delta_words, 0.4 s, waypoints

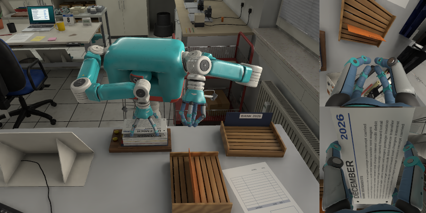R -90 741 888, 0 100 1, 71 0 70, 126, tips 0 -82 117, 81 0 118, 0 81 118, -83 0 117. L 101 562 690, -14 87 -48, 93 -5 -37, 16, tips 0 15 123, 15 0 123, 0 -15 123, -14 0 123. Base. Camera 1583, -1 57 82, 100 2 0

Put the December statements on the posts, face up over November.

R down 2 tipaway 0t499511505i486497506m499489505r515498507 L right 4 down 15 near 27 tipaway 11 ccw 28 tipleft 5 close 1t500500500i500500500m500500500r500500500
